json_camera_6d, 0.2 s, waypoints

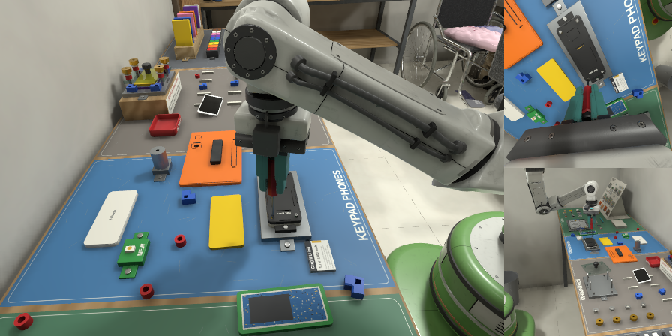R 33 21 469, 4 79 61, 96 14 -25, 15. Base. Camera 1208, -4 -79 -61
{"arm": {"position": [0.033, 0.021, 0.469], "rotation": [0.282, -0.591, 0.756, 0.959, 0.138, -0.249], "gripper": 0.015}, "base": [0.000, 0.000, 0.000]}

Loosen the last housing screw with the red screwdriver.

{"arm": {"position": [0.033, 0.022, 0.470], "rotation": [-0.226, -0.584, 0.780, 0.973, -0.171, 0.154], "gripper": 0.000}, "base": [0.000, 0.000, 0.000]}
